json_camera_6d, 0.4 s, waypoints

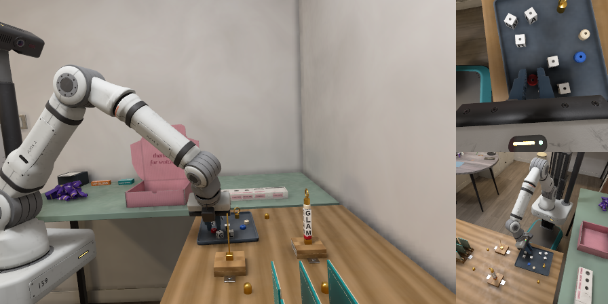R -41 215 787, 9 78 62, 99 -4 -9, 17. Camera 329, -6 -99 -11
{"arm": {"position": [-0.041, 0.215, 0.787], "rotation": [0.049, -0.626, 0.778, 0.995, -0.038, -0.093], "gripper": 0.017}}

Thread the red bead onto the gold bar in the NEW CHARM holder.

{"arm": {"position": [-0.041, 0.165, 0.763], "rotation": [0.208, -0.630, 0.748, 0.960, -0.016, -0.280], "gripper": 0.000}}
